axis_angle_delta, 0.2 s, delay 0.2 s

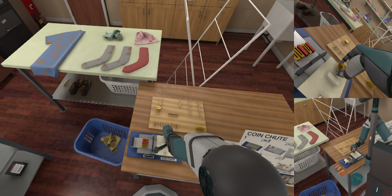R 76 487 68, 0 0 -100, 7 100 0, 13, tips 14 27 124, 16 66 126, 7 43 70. Base. Head 85 55. Camera -54 245 826, 5 57 -82, 100 -9 0

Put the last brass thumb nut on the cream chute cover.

position: 0.4 0.0 0.0; rotation: -0.14 -0.13 -0.98 0.5; gripper: 1.7; thumb: 0.2 -0.3 0.0; index: -0.1 0.3 0.0; middle: -0.1 0.0 0.2
base: 0.0 0.0 0.0
head: -0.1 0.0
